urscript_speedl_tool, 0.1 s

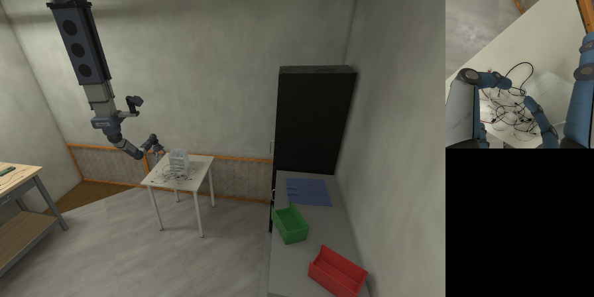R -734 1237 2042, 6 98 20, 99 -4 -11, 33, tips 0 -28 133, 115 0 129, 0 21 133, -115 0 129. Base. Camera 2142, -3 50 86, 100 6 0

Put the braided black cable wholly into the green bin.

speedl(in_tool([-0.020, -0.004, 0.100, 0.00, 0.00, 0.00]), a=5)
rq_move(214)
set_thumb([0.000, 0.014, 0.002])
set_index([0.000, 0.000, 0.000])
set_middle([0.000, 0.000, 0.000])
set_ring([0.000, 0.000, 0.000])
set_base([0.000, 0.000, 0.00])
